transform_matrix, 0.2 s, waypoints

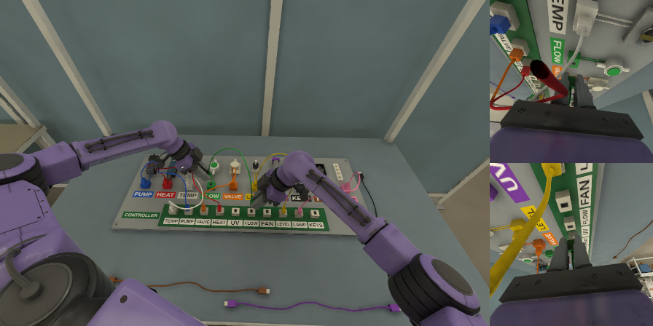R 483 177 89, -21 46 -87, -91 -41 0, 15. L 508 384 89, 21 -46 -87, 91 42 0, 15. Base. Camera 121 36 692, 61 30 -73, 45 -89 0
right matrix: 0.359 -0.910 -0.207 0.483 -0.787 -0.414 0.457 0.177 -0.501 -0.001 -0.865 0.089; gripper: 0.015
left matrix: -0.359 0.910 0.208 0.508 0.787 0.415 -0.456 0.384 -0.501 0.000 -0.865 0.089; gripper: 0.015
base: 0.000 0.000 0.000

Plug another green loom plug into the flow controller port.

right matrix: 0.359 -0.910 -0.207 0.482 -0.787 -0.414 0.457 0.177 -0.502 -0.001 -0.865 0.078; gripper: 0.000
left matrix: -0.359 0.910 0.208 0.508 0.787 0.415 -0.456 0.384 -0.502 0.000 -0.865 0.079; gripper: 0.000
